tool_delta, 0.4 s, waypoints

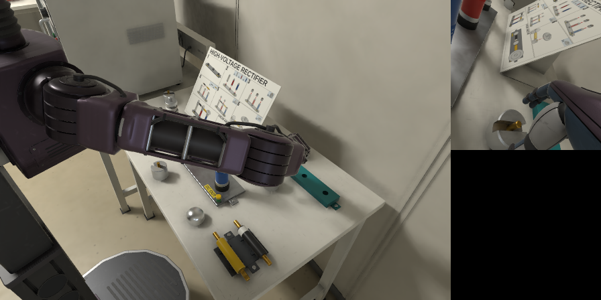R 146 645 640, 0 100 0, -12 0 99, 70, tips 13 -2 105, 20 80 107, 5 82 106, -8 34 56, -18 33 50. Base. Camera 701, 0 66 76, 100 1 0

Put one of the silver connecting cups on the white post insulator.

R500500536500500500474t500511500i500489499m500485500r500500499l500500499
